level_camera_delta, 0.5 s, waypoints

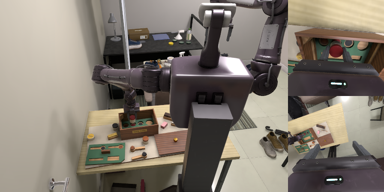R 406 422 1098, 0 100 0, 100 0 -10, 110. L -119 984 1055, 0 100 -1, 99 0 15, 40. Base. Camera 1878, -2 60 80, 100 3 0

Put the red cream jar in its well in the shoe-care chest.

R499499499 L502521500500500500490 B500500500
